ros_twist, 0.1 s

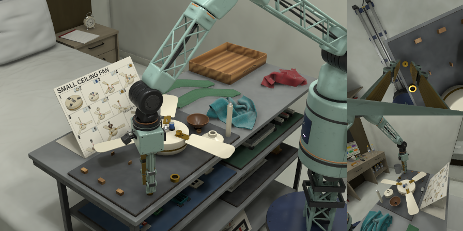R 775 470 868, 0 0 -100, 37 -93 0, 39. Base. Camera 627 1719 1885, 4 -86 -51, -100 -5 0

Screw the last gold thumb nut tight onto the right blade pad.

twist: {linear: {x: -0.007, y: -0.009, z: -0.063}, angular: {x: 0.00, y: 0.00, z: 0.00}}
gripper: {position: 0.039}
cmd_vel: {linear: {x: 0.000, y: 0.000}, angular: {z: 0.00}}
